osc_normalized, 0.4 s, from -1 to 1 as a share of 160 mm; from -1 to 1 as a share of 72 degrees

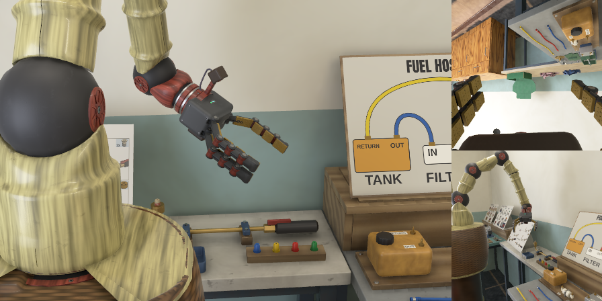R 405 -298 268, -43 -77 -47, 88 -47 -4, 132. Camera -774 -200 748, 93 -1 -36, -2 -100 -1

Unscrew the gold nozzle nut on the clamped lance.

[0.155, 0.177, -0.035, 0.176, -0.178, -0.024, -0.21]
